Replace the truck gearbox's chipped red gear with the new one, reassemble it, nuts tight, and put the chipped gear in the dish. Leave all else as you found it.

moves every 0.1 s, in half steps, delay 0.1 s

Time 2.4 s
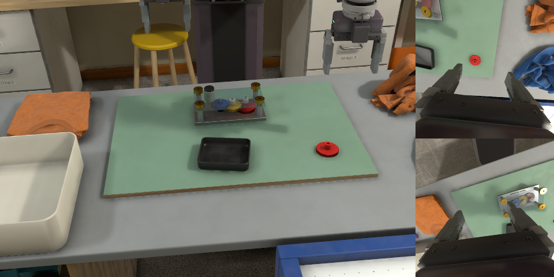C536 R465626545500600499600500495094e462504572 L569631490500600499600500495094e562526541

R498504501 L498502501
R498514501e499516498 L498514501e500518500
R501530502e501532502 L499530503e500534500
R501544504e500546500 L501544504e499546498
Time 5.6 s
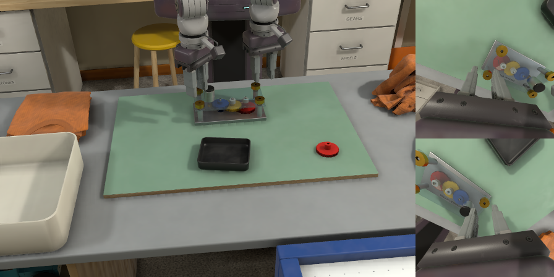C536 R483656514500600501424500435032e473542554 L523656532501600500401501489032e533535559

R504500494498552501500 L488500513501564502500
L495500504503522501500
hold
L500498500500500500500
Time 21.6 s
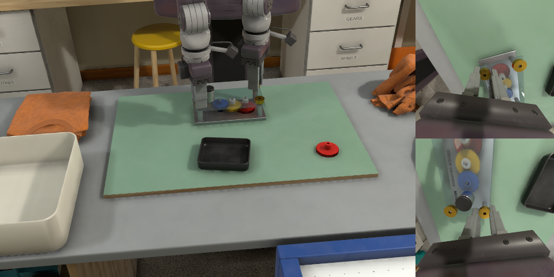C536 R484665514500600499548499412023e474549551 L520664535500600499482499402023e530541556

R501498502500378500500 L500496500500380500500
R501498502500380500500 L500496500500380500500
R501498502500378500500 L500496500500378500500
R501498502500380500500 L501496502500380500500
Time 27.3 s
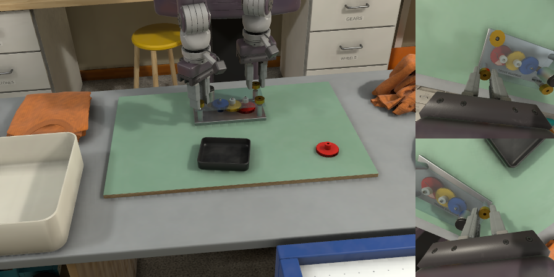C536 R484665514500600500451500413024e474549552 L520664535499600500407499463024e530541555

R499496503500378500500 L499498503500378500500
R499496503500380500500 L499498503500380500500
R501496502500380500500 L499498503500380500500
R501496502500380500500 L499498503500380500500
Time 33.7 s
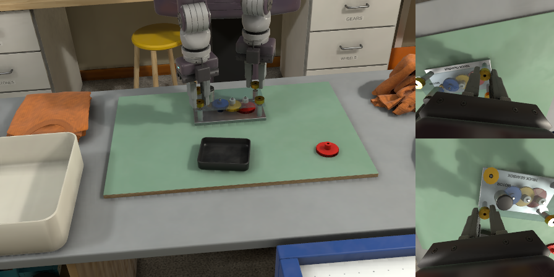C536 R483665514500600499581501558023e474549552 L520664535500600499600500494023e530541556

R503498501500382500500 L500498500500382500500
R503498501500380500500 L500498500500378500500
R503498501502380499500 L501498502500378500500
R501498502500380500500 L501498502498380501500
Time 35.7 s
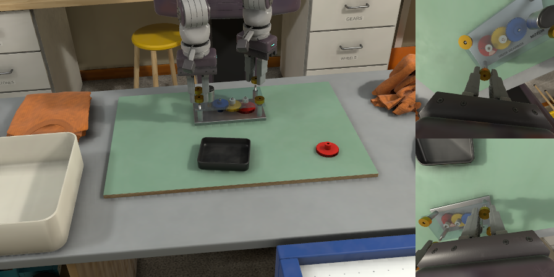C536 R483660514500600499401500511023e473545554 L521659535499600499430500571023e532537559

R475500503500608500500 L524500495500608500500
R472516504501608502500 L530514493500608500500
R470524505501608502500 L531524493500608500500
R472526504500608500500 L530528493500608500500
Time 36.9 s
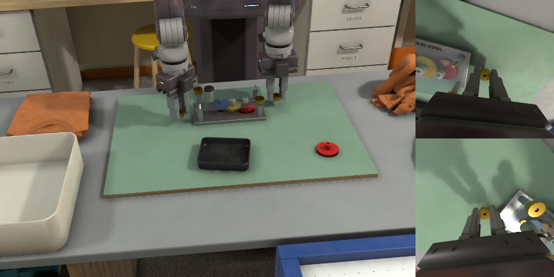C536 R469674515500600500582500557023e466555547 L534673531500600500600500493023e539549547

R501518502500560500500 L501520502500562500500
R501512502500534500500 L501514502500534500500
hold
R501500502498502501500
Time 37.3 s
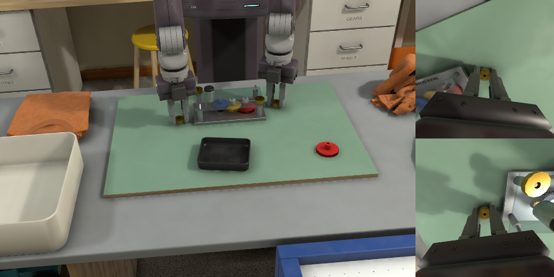C536 R469678515501600500598499521023e466557546 L535677531499600499589500455023e539552546

L501500502500500500500
hold
hold
L501498502
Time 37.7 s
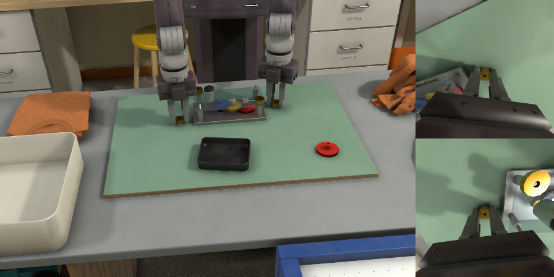C536 R469678515500600499598500520023e466557546 L535677531499600499589500454023e539552546

hold
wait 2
R499500503500500500510 L500498500500500500510
R499500503500500500509 L500498500500500500509
hold
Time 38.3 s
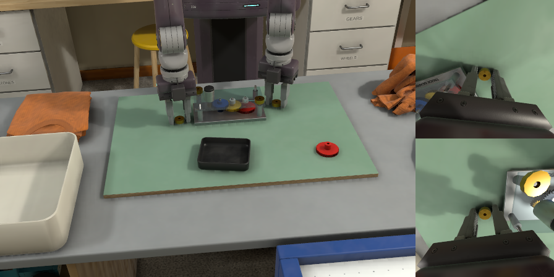C536 R469678515500600499598500520032e466557546 L535677531499600499589500454032e539552546

hold
R500494500500504500500 L499496503500504500500
R500486500500514500500 L499488503500514500500
R501476502500534500500 L499480503500534500500
R502468506500568500500 L501472502500566500500
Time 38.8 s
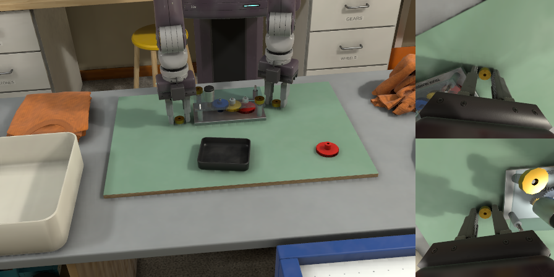C536 R469676515500600499599500512032e466555547 L535676531499600500585500448032e539550547

R505462507500594500500 L497464497498590501500
R509458514500602500500 L491458493500600500500
R516458522500604500500 L484456485500604500500
R523462532500606500500 L478460476500604500500
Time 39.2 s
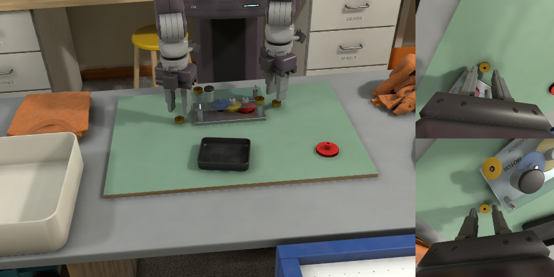C536 R471668517500600499585499447032e467548552 L533668530499600500535500406032e539544552

R526468537500604500500 L474466471500602500500
R530470540502604499500 L469470469500602500500
R529474538502604499500 L469474469500602500500
R526478537500604500500 L473476472498602501500
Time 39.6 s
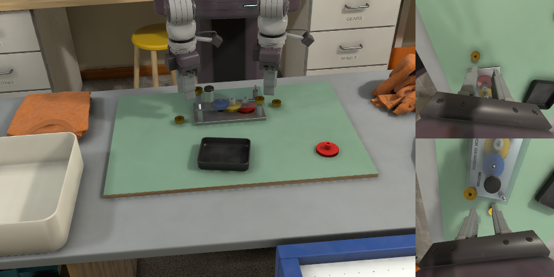C536 R477661525500600500524499403032e470541558 L527661523500600500460500408032e536541553

R523480532500606500500 L476478475498604501500
R520484525500604500500 L480482482500602500500
R516486520500604500500 L484488487500602500500
R509492514500602500500 L490492491500600500500
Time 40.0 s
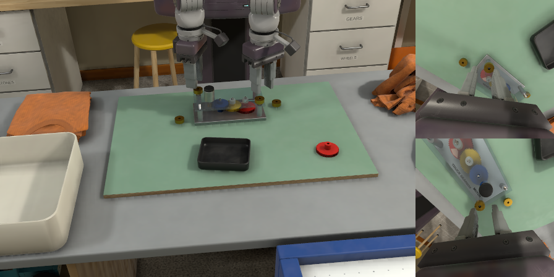C536 R481657531500600499449499414032e472538563 L522657518500600500408500462032e535541553

R505494509500588500500 L494494496499586503500
R502498506500550500500 L497496499499548503500
L501498502500514500500
hold
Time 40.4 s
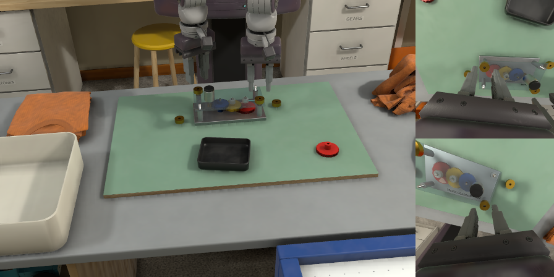C536 R482657532500600499413500450032e473537564 L521656517499600499401499510032e534540553

hold
R500514500 L501514502
R500530500 L501532502
R500536500 L500538500
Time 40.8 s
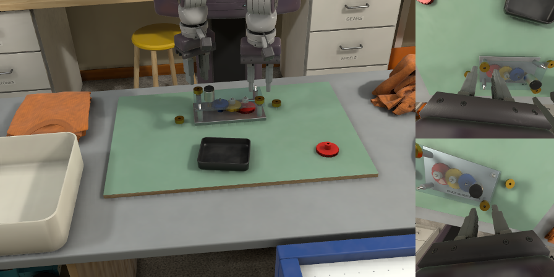C536 R482659532500600500414500450032e473540562 L521658517500600500401500510032e534543551

R501532502 L498532501
R501518502 L499520503
R501506502
hold
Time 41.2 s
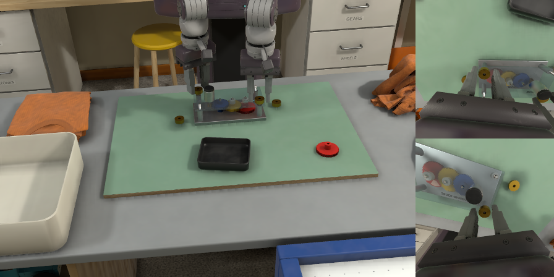C536 R482665532500600500414500449032e474543559 L521664517500600500401500510032e533546549

L501498502
hold
hold
R499498503500500500478 L501498502500500500478
hold
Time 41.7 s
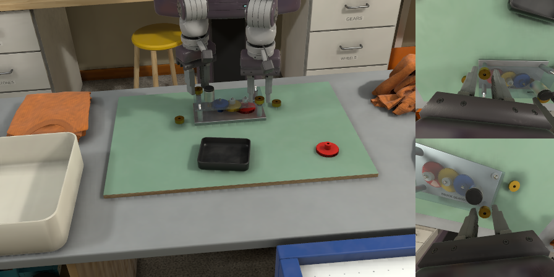C536 R482665532500600499414500449027e474543559 L521664517500600500401500510032e533546549

hold
hold
R501498502500472500500 L499498503498474501500
R501498502500426500500 L499498503500426500500
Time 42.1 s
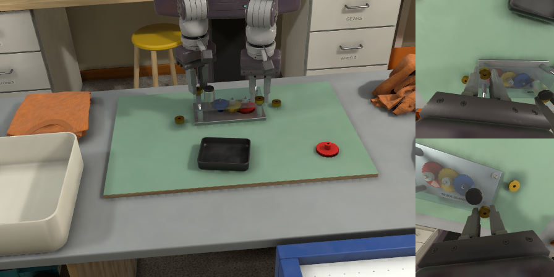C536 R482665532500600499415500448023e474543559 L521664517500600500400500508024e533546549

R501498502500392500500 L499498503500392500500
R499498503500380500500 L499498503500380500500
R499498503502380499500 L499498503500382500500
R499498503502380499500 L499498503500380500500
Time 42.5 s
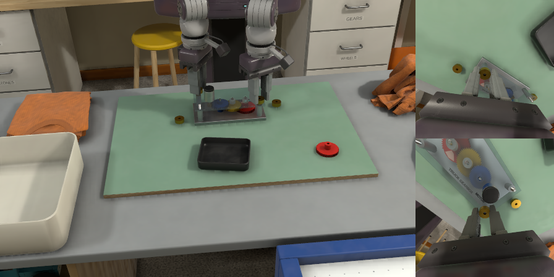C536 R482665532500600499477499403023e474543559 L521664517499600499424499436024e533546549

R499498503502380499500 L499498503500380500500
R499498503500380500500 L499498503500378500500
R500498500500380500500 L499498503500380500500
R500498500500380500500 L499498503500380500500
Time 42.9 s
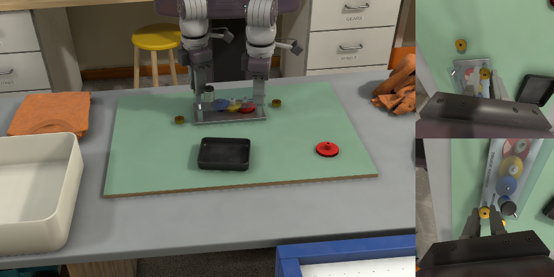C536 R482665532500600499561500421023e474543559 L521664517500600499502499400024e533546549

R500498500500380500500 L499498503500380500500
R500498500500380500500 L499498503500380500500
R500498500500380500500 L499498503500380500500
R500498500500378500500 L499498503500378500500
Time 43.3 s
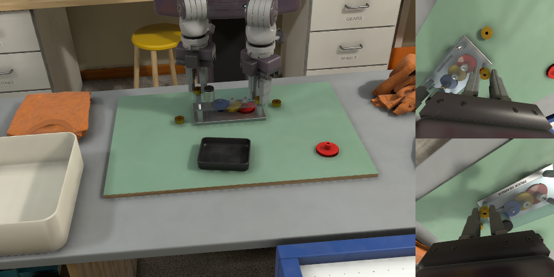C536 R482665532500600500600500498023e474543559 L521664517500600499579500439024e533546549

R500498500500378500500 L499498503500378500500
R500498500500378500500 L499498503500378500500
R500498500500378500500 L499498503500378500500
R501498502502380499500 L499498503500380500500
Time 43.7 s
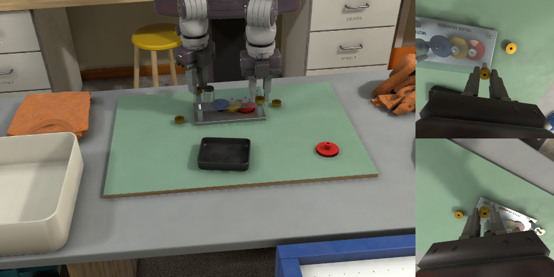C536 R482665532500600499563501577023e474543559 L521664517500600499597500525024e533546550

R501498502502380499500 L499498503500380500500
R501498502500378500500 L499498503500380500500
R501498502499380498500 L499498503500380500500
R501498502500380500500 L499498503500380500500
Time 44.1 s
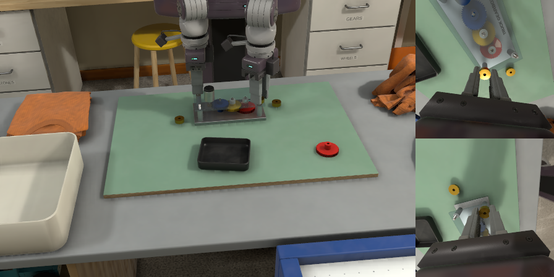C536 R482665532500600499479500598023e474543559 L521664517500600499542501591024e533546550

R501498502500378500500 L499498503500378500500
R501498502500380500500 L499498503500380500500
R501498502500380500500 L499498503500380500500
R501498502502380499500 L499498503500380500500
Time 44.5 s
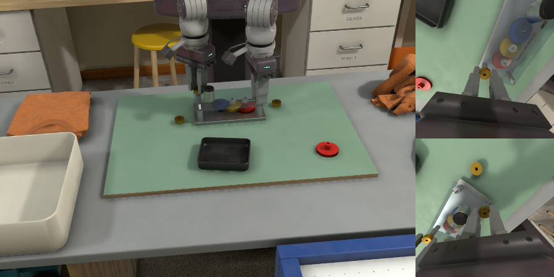C536 R482665532500600499411500545023e474543559 L521664517500600500455500589024e533546550

R501498502502406499510 L499498503500406500510
R501498502499454498509 L499498503500454500508
hold
R499498503500500500500 L500498500
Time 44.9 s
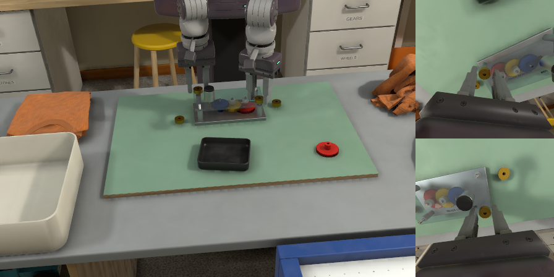C536 R482664532500600499400500492032e474543558 L521664517500600500415500553032e533546550

R501496502500528500500 L500496500498528501500
R501494502500576500500 L501494502498574501500
R501494502500608500500 L501494502500608500500
R501496502500620500500 L501496502500620500500
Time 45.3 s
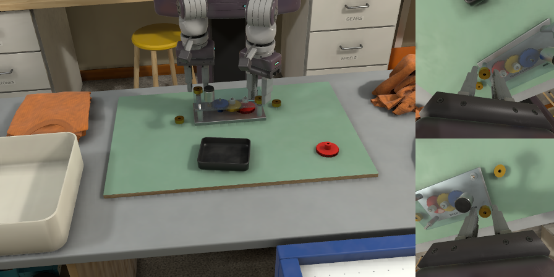C536 R482664532500600499404501528032e474542559 L521663517499600499439500580032e533546550

R500498500501620502500 L501498502500620500500
R498500501501622502500 L501498502500622500500
R501500502500618500500 L500500500500618500500
R501498502498620501500 L500500500500620500500
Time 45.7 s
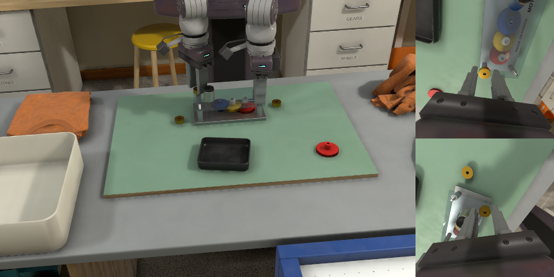C536 R482664532500600500462500592032e474542559 L521663517499600499524501597032e533546550

R501498502500620500500 L499498503500620500500
R499498503500622500500 L499498503500622500500
R499498503500620500500 L501498502500620500500
R501498502500620500500 L501498502500620500500
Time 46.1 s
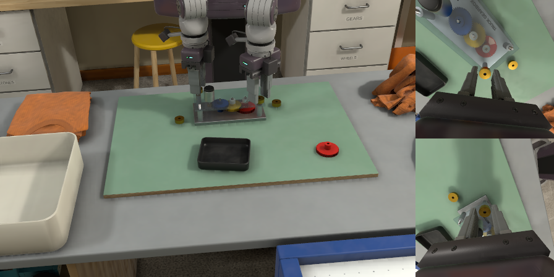C536 R482664532500600499549500587032e474542559 L521663517500600499591501541032e533546550

R501500502500620500500 L501498502500620500500
R501500502500620500500 L501500502500620500500
R501498502500618500500 L501500502500618500500
R501498502500620500500 L501498502500620500500
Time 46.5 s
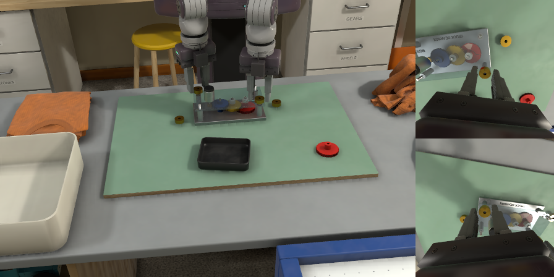C536 R482664532500600499599500517032e474542559 L521663517499600500589500455032e533546550

R501498502500622500500 L499498503500622500500
R501500502500622500500 L499498503500622500500
R499500503500620500500 L501500502500620500500
R498502501500620500500 L500502500498620501500
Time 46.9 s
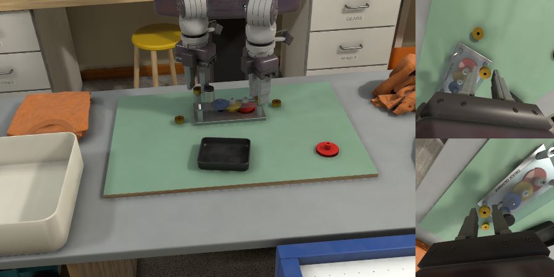C536 R482664532500600500574500433032e474542559 L521663517500600500520500402032e533546550

R500502500500618500500 L501502502498618501500
R501502502500620500500 L501502502500620500500
R501500502498620501500 L501500502500620500500
R501498502498620501500 L501500502500620500500
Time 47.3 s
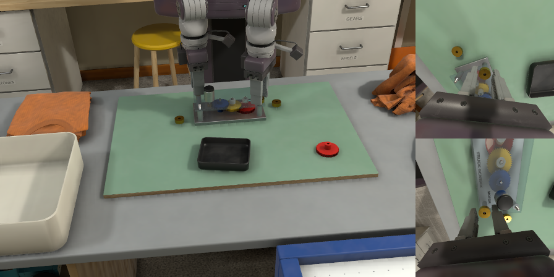C536 R482665532501600500495500400032e474543558 L521664517499600500437499423032e533547550

R501498502500594500487 L501498502498594501487
R501498502500546500500 L499498503498546501500
hold
hold
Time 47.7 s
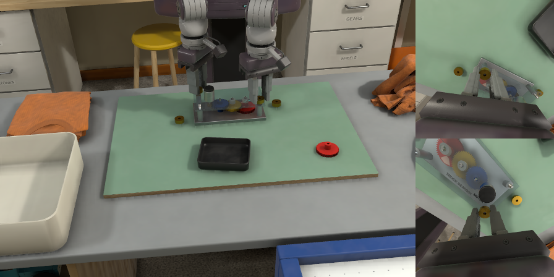C536 R482665532500600500444500417025e474543558 L521664517499600499406499467025e533546550

R501498502500472500500 L499498503500472500500
R501498502500424500500 L499498503500424500494
R501498502500392500500 L499498503500392500500
R500498500500382500500 L499498503500380500500
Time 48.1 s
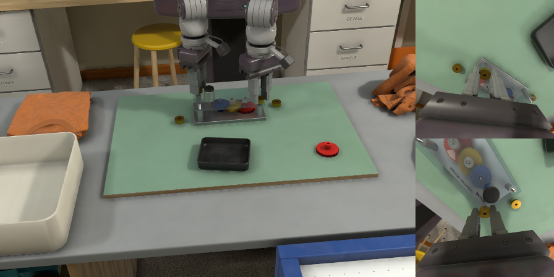C536 R482665532500600500477500403025e474543558 L521664517499600499423499436025e533546550

R500498500500378500500 L499498503500376500500
R500498500500382500500 L499498503500378500500
R500498500500380500500 L499498503501378502500
R500498500502380499500e498504505 L499498503501380502500e501500497
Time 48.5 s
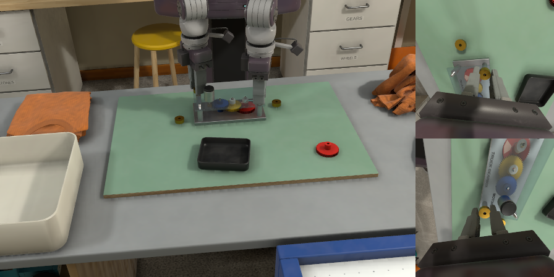C536 R482665532500600499561500421025e475543558 L521664517500600499502499400025e533546550

R500498500502380499500 L499498503500378500500
R500498500500380500500 L499498503502378499500
R500498500497380499500 L498498501501380502500
R500498500499380498500 L498498501501380502500
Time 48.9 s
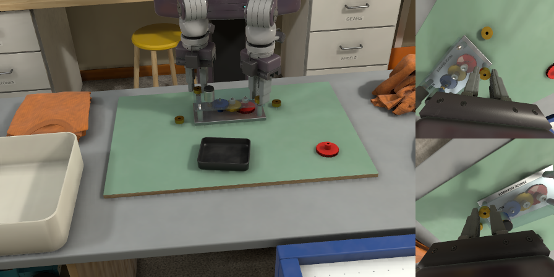C536 R482665532500600500600500499025e474543559 L521664517500600499580500440025e533546550

R500498500500382500500 L498498501500380500500
R500498500500378500500 L499498503500378500500
R500498500499378498500 L499498503500378500500
R500498500499380498500 L499498503500380500500
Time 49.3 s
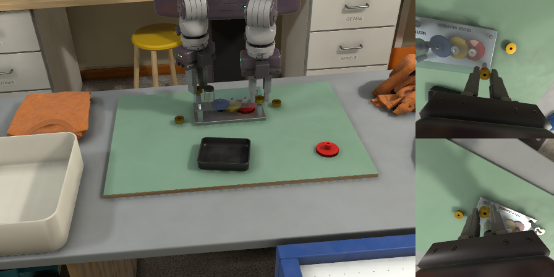C536 R482664532500600500563500577025e474543559 L521664517500600500597500525025e533546550

R500498500500380500500 L499498503500380500500
R501498502500380500500 L499498503500380500500
R501498502500378500500 L499498503500378500500
R501498502500380500500 L499498503500380500500
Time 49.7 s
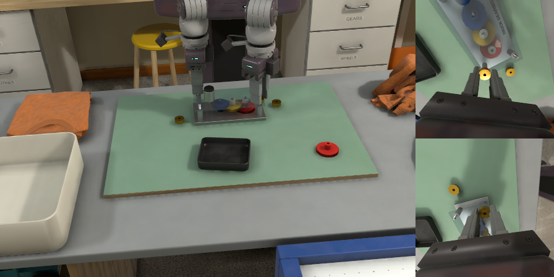C536 R482664532500600500479500598025e474543559 L521664517500600500541500591025e533546550

R501498502500380500500 L499498503500380500500
R501498502500380500500 L499498503500380500500
R501498502500382500500 L499498503500382500500
R501498502502380499500 L499498503500380500500
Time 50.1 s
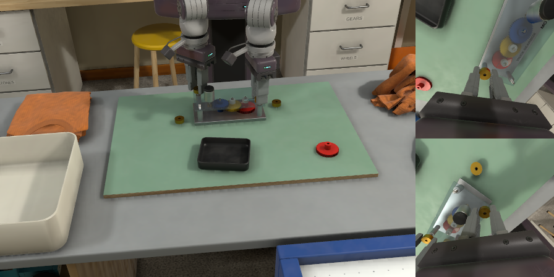C536 R482664532500600499410500545025e474543559 L521664517500600500455500589025e533546550

R501498502502406499500 L499498503500406500500
R501498502499454498500 L499498503500454500500
hold
hold
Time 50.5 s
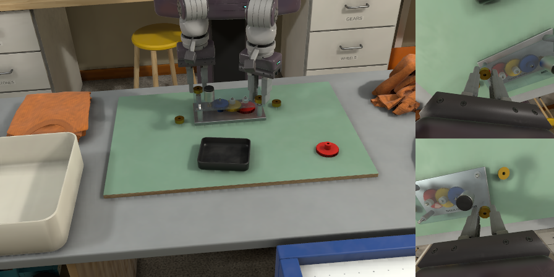C536 R482664532500600499400500492025e474543559 L521664517499600500415500553025e533546550

hold
R501498502500500500510 L499498503500500500510
R501498502500500500507 L499498503500500500507
hold
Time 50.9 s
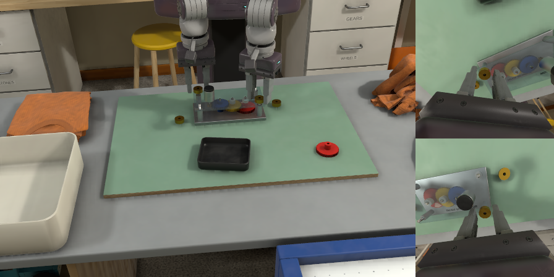C536 R482664532500600499400500492033e474543559 L521664517499600500415500553032e533546550

L500498500
R499498503500528500500 L500496500498528501500
R499494503500576500500 L501494502498576501500
R501494502500608500500 L501494502500608500500
